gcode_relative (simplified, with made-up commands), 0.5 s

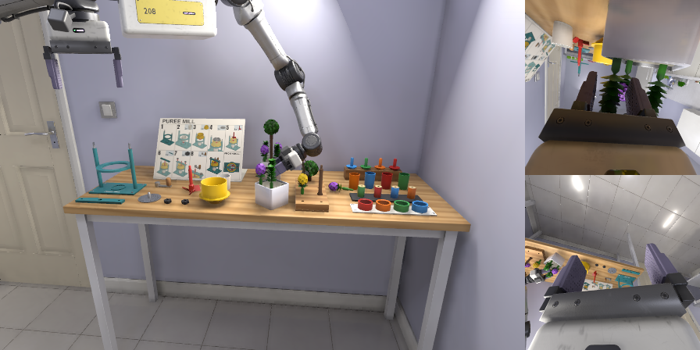R 534 -239 477, 0 0 -100, 0 -100 0, 94. L 192 320 128, -23 -83 -51, 96 -26 -1, 46. Base. Camera 1245 -190 503, -87 38 -32, 40 92 -1

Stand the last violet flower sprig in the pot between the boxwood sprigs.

T2 G91 G1 X7.4 Y28.6 Z36.0 A0.2 B-0.1 C0.1 S46.3
